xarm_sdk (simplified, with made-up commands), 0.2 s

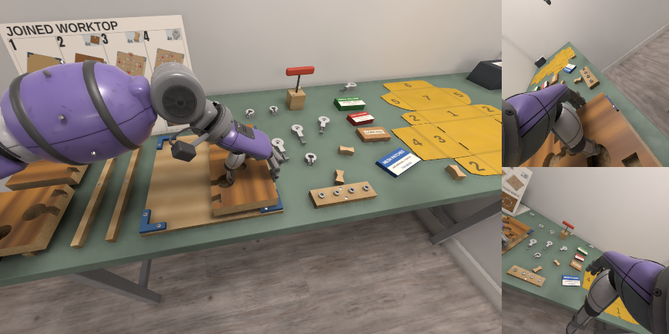R 278 -417 283, 0 0 -100, 99 -17 0, 96, tips 15 -12 123, 21 106 124, 4 106 125, -13 107 122. L 438 -68 52, 1 0 -100, 1 100 0, 73, tips 17 -4 125, 24 -92 125, 7 -92 125, -10 -43 56. Base. Head -11 49. Camera 185 -15 378, 65 -13 -75, -19 -98 0
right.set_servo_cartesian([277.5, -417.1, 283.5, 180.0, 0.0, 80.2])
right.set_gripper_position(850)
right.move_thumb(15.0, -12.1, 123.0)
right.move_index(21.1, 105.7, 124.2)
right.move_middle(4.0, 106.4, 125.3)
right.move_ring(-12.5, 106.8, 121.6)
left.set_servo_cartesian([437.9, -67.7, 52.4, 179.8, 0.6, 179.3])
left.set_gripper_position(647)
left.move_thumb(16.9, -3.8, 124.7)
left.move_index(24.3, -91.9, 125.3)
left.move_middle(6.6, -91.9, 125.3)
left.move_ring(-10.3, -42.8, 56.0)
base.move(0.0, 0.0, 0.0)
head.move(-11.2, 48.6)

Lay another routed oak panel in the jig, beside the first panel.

right.set_servo_cartesian([277.3, -417.2, 283.5, 179.9, 0.0, 80.2])
right.move_thumb(14.9, -12.0, 123.1)
right.move_index(21.1, 105.6, 124.3)
right.move_middle(3.9, 106.3, 125.3)
right.move_ring(-12.6, 106.7, 121.6)
left.set_servo_cartesian([437.6, -67.3, 53.5, 179.7, 0.6, 179.4])
left.set_gripper_position(510)
left.move_thumb(18.9, -49.8, 114.7)
left.move_index(22.5, -66.8, 123.7)
left.move_middle(6.0, -69.0, 121.4)
left.move_ring(-10.3, -42.8, 55.9)
